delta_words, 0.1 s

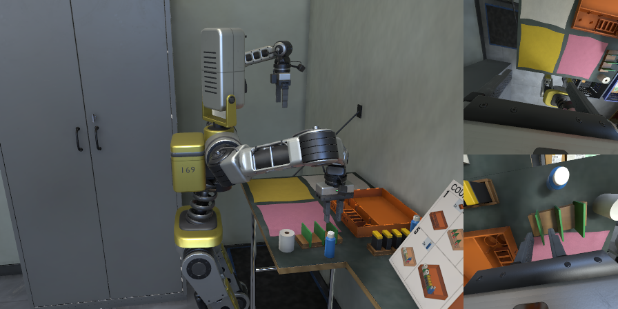R 321 591 1131, 0 100 0, -97 0 -23, 30. L 198 286 1556, 0 100 0, 9 0 -100, 110. Base. Camera 674, 0 31 95, 100 1 0

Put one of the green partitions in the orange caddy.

R down 27 near 1 tipaway 0 L right 0 B500500500
